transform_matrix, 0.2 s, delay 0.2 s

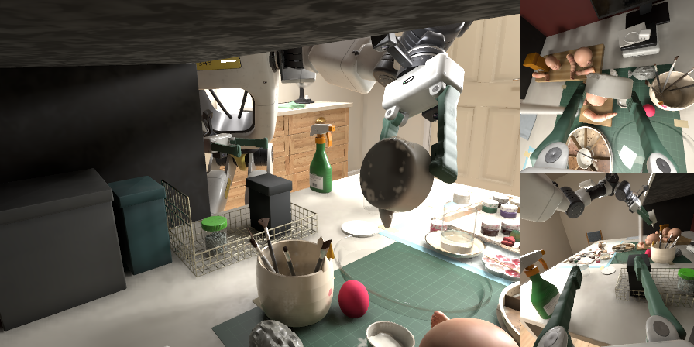R 325 164 184, 47 88 0, 88 -47 0, 106. L 841 485 249, 67 -21 -71, -66 -61 -44, 82. Camera 1275 395 377, -94 -21 -27, -20 98 -5
right matrix: -0.005 0.884 0.468 0.325 0.000 -0.468 0.884 0.164 1.000 0.004 0.002 0.184; gripper: 0.106
left matrix: 0.342 -0.657 0.672 0.841 -0.765 -0.610 -0.207 0.485 0.545 -0.443 -0.711 0.249; gripper: 0.082

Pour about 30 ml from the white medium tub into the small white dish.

right matrix: -0.001 0.884 0.468 0.327 0.002 -0.468 0.884 0.165 1.000 0.002 -0.001 0.182
left matrix: 0.356 -0.680 0.640 0.845 -0.771 -0.601 -0.210 0.485 0.528 -0.419 -0.739 0.147; gripper: 0.069
